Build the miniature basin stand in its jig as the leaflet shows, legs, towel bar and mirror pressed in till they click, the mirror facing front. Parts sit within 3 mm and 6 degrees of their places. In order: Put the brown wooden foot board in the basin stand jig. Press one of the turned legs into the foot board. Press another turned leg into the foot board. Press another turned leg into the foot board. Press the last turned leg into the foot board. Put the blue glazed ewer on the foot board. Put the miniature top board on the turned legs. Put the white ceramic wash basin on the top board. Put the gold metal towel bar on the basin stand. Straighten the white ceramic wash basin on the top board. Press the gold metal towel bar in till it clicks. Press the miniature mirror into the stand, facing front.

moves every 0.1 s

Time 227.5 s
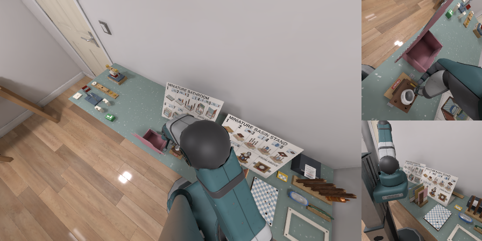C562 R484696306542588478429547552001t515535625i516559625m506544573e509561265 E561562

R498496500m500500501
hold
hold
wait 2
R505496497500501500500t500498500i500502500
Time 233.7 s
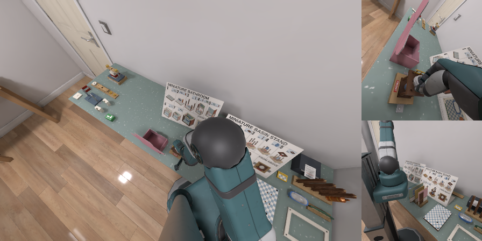C562 R495699297505600502447501585000t515540624i516555625m507544566e515558265 E561562

hold
R500502500
R500503500501500500500
hold
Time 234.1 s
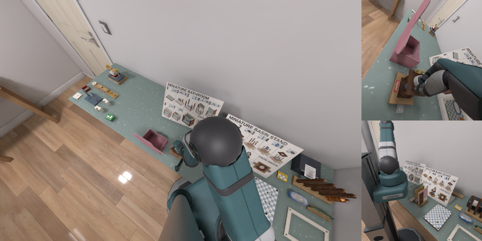C562 R495700297505600505447499585000t515540624i516555625m507544566e514560266 E561562

hold
R500500499500500500500
hold
hold
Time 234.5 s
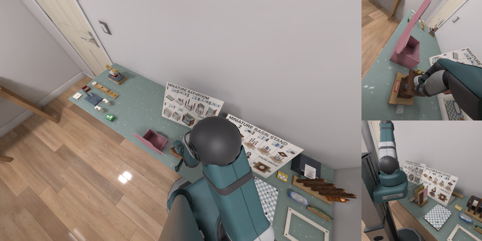C562 R495700297504600505447498585000t515540624i516555625m507544566e514560266 E561562

hold
Rt500503499i500497499
Rt500499500i500499500
Rt500498500i500502500
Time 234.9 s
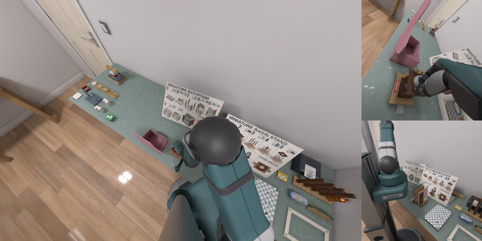C562 R495700297504600505447498585000t515538625i516556626m507544566e514560266 E561562

Rt500497500i499504500
hold
Rt500498500i500502500
Rt500498500m500500501
Rm500500502
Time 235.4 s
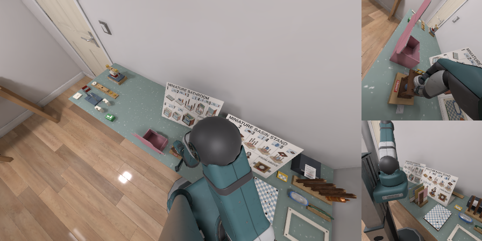C562 R495700297504600505447498585001t515535624i516559625m507544567e514560266 E561562

R500497500
R500492500t500499500m500500502
R499487501m500500502
R497482503m500500502
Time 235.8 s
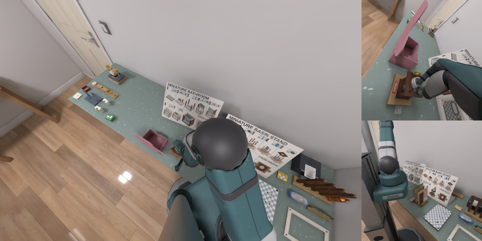C562 R495696297504600505447498585002t515534624i516559625m507544569e515557264 E561562

R491483508499499500500m500500502
R483487515499498499500m500500502
R479492518499497499500m500500502
R482494515499498499500m500500502
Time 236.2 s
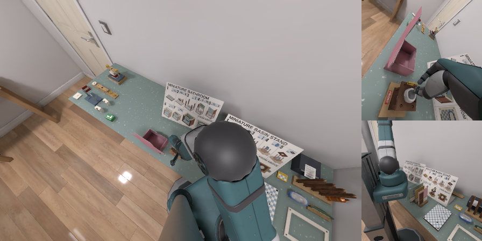C562 R488691303505600504444500583002t515534624i516559625m507544572e516553260 E561562

R488496509499499500500m500500502
R495497504
Rm499500502
R500500500
hold
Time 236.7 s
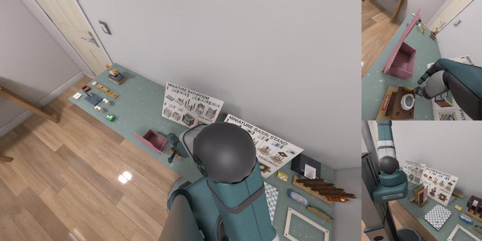C562 R486690305505600503444500583002t515534624i516559625m506544574e515553260 E561562

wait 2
Rt504502500i499504501
Rt527513496i499526501m500501514
Rt545530484i502555493m498530546
Rt543545468i507569478m497583543
